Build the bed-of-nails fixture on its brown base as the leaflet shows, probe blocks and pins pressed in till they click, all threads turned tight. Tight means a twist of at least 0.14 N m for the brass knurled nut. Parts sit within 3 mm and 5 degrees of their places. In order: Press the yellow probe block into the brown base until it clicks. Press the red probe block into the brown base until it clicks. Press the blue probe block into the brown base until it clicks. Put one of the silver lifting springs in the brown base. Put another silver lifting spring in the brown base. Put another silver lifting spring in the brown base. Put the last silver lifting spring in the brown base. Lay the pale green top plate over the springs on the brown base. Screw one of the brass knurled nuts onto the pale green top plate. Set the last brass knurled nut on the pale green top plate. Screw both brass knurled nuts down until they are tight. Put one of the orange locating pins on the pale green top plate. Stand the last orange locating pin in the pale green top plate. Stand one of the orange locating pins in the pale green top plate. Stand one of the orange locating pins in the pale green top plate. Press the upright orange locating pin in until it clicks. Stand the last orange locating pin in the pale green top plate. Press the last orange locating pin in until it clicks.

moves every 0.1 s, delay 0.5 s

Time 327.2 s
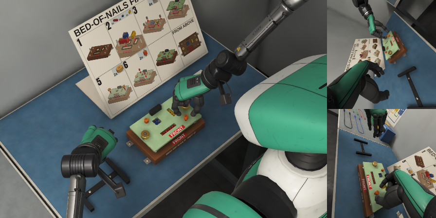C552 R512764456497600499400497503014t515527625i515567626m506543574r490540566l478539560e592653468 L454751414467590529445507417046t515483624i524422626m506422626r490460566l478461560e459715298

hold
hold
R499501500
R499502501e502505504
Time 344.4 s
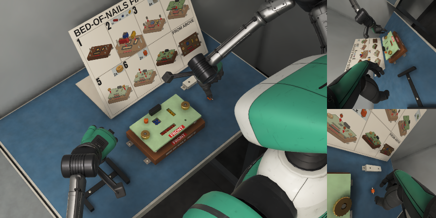C552 R531773485529595495494507600017t515525625i516569626m506544574r490540566l478539559e585672477 L454751414467590529445507417046t515483624i524422626m506422626r490460566l478461560e459715298

R500501499495483494500
R500501500496483493500
R499500499496483493500
R499500499495482494500
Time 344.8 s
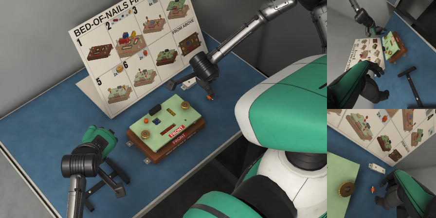C552 R531773485540592497470516594017t515525625i516569626m506544574r490540566l478539560e586671477 L454751414467590529445507417046t515483624i524422626m506422626r490460566l478461560e459715298

R499500499495482494500
R500501499496483494500
R500501499497482495500
R500500499498481496500
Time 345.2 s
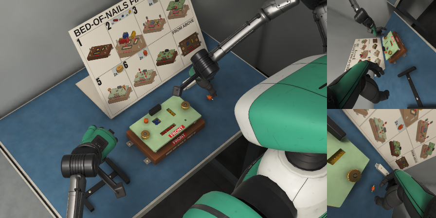C552 R531773485549587502449526582017t515525625i516569626m506544574r490540566l478539560e586671477 L454751414467590529445507417046t515483624i524422626m506422626r490460566l478461560e459715298

R501500498499481499500e511501502
R502500498501482501500
R502500498503482503500
R502500498504482505500
